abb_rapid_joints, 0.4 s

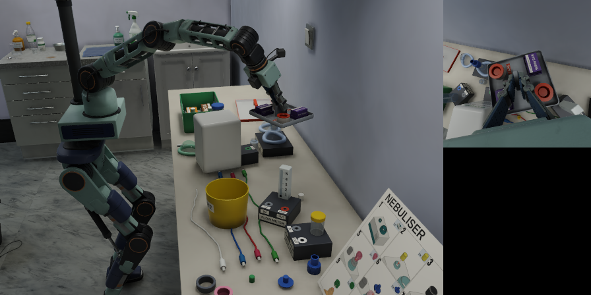R joints 29 56 -24 38 53 81 101, 692 -321 288, 48 29 -83, 52 -85 0, 11. Torso joints 346. Base. Camera 399 -1680 793, 6 90 -43, 100 -8 -2
MoveAbsJ [29.3,55.7,-24.1,38.4,52.9,80.6,101.2], vmax, fine, tool0;
g_MoveTo 11.3;
Set_torso [346.0];
Set_base [0.0,0.0,0.0];

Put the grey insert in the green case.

MoveAbsJ [21.7,41.9,-22.7,61.1,49.9,77.4,90.2], vmax, fine, tool0;
g_MoveTo 7.1;
Set_base [0.0,-0.1,0.0];
